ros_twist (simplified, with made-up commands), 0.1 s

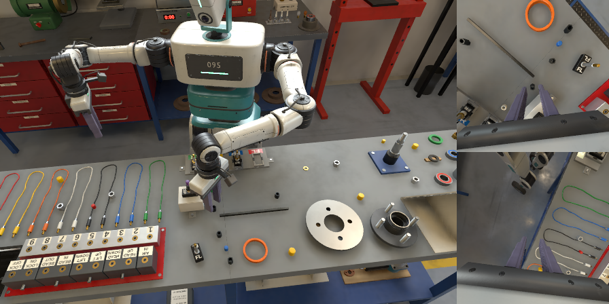R 359 -403 142, 0 0 -100, 88 48 0, 34. L 544 58 46, 0 0 -100, 91 -42 0, 32. Base. Camera 1007 204 797, -67 -13 -73, -16 99 -3

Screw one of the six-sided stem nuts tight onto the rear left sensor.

right_twist: {linear: {x: 0.000, y: 0.000, z: 0.000}, angular: {x: 0.00, y: 0.00, z: 0.00}}
right_gripper: {position: 0.034}
left_twist: {linear: {x: 0.005, y: -0.001, z: -0.003}, angular: {x: 0.00, y: 0.00, z: 0.00}}
left_gripper: {position: 0.032}
cmd_vel: {linear: {x: 0.000, y: 0.000}, angular: {z: 0.00}}
